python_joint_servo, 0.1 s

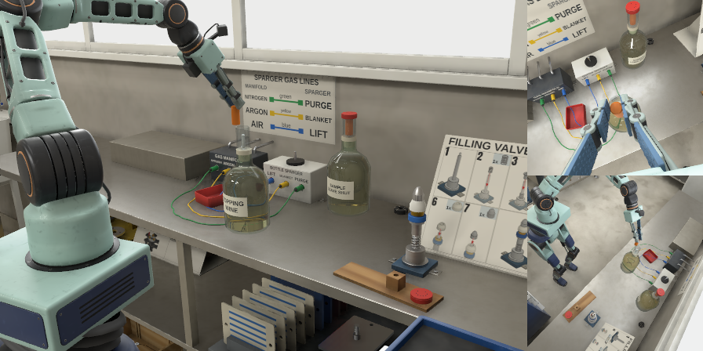R joints -64 50 -83 91 -130 -47 0, 670 61 1185, 55 -23 -80, -38 -92 0, 21. Torso joints 424. Camera -556 -679 1445, 84 45 -31, 46 -89 -4
arm.servo_j([-1.116, 0.871, -1.444, 1.595, -2.276, -0.817, 0.000])
arm.gripper.move(0.021)
torso.move(0.424)

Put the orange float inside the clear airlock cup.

arm.servo_j([-1.045, 0.896, -1.400, 1.537, -2.254, -0.815, -0.005])
arm.gripper.move(0.018)
